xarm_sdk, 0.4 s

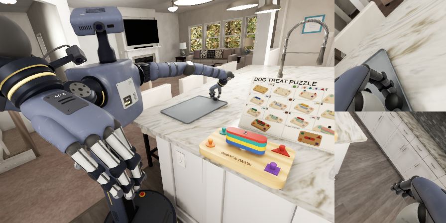R 367 -439 1233, 0 0 -100, 100 0 0, 96, tips 15 -12 123, 21 106 124, 4 106 125, -13 107 122, -28 104 102. L 447 709 949, 0 0 -100, 86 -51 0, 26, tips 15 -27 124, 24 -67 125, 6 -67 125, -10 -40 64, -21 -39 57. Base. Camera 540 -584 1409, -35 85 -40, 94 34 -9
right.set_servo_cartesian([366.5, -439.1, 1232.9, -180.0, 0.0, 90.0])
right.set_gripper_position(850)
right.move_thumb(14.9, -12.0, 123.1)
right.move_index(21.1, 105.6, 124.2)
right.move_middle(3.9, 106.3, 125.3)
right.move_ring(-12.5, 106.7, 121.6)
right.move_little(-28.2, 104.4, 102.2)
left.set_servo_cartesian([447.1, 708.7, 949.2, -179.8, 0.0, 59.6])
left.set_gripper_position(226)
left.move_thumb(15.4, -26.6, 123.9)
left.move_index(23.6, -66.7, 125.5)
left.move_middle(6.2, -67.4, 124.9)
left.move_ring(-10.2, -40.4, 63.8)
left.move_little(-21.0, -39.3, 57.5)
base.move(0.0, 0.0, 0.0)

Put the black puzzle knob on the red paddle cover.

right.set_servo_cartesian([366.1, -439.3, 1232.9, -180.0, 0.0, 90.0])
left.set_servo_cartesian([457.6, 670.3, 1006.5, -179.8, -0.1, 56.2])
left.set_gripper_position(93)
left.move_thumb(16.4, -39.6, 120.9)
left.move_index(22.6, -58.7, 123.5)
left.move_middle(6.2, -59.4, 122.9)
left.move_ring(-10.1, -40.3, 59.5)
left.move_little(-20.0, -39.3, 54.5)
base.move(-0.1, 0.1, 0.0)
